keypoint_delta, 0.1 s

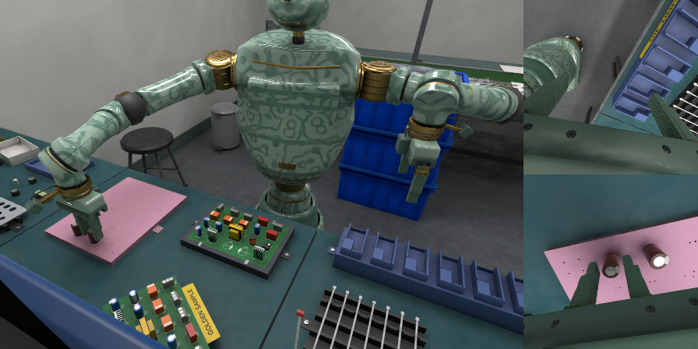R -410 544 575, 0 100 0, -90 0 43, 33. L 346 404 605, 0 100 1, -21 1 -98, 110. Base. Camera 574, 1 54 84, 100 -2 0

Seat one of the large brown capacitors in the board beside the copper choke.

R501500500483500509516500493 L500500500 B500500500
